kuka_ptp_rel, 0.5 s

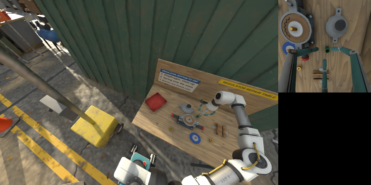R joints 112 46 -109 59 -77 91 -137, 673 -362 110, 0 0 -100, 85 -53 0, 50, tips 0 -32 199, 27 15 199, -27 16 199. Torso joints 290. Base. Camera 120 21 945, 52 25 -82, 42 -91 -1

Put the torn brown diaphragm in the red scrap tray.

PTP_REL {A1 5.24, A2 4.92, A3 0.17, A4 22.40, A5 1.13, A6 0.50, A7 17.24}
GRIP(50.4)
